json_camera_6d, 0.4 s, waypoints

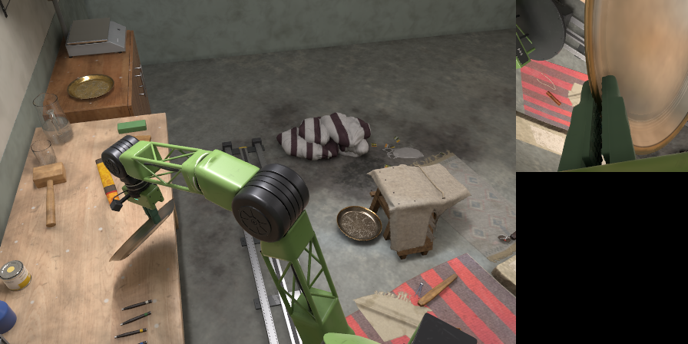R -301 151 1220, 21 79 57, -81 -19 56, 4. Base. Camera 2013, 0 -72 -69
{"arm": {"position": [-0.301, 0.151, 1.220], "rotation": [-0.549, 0.579, -0.603, -0.810, -0.189, 0.555], "gripper": 0.004}, "base": [0.000, 0.000, 0.000]}

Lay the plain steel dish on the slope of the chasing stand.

{"arm": {"position": [-0.301, 0.149, 1.219], "rotation": [-0.550, 0.578, -0.603, -0.811, -0.196, 0.551], "gripper": 0.000}, "base": [0.011, -0.011, -0.073]}
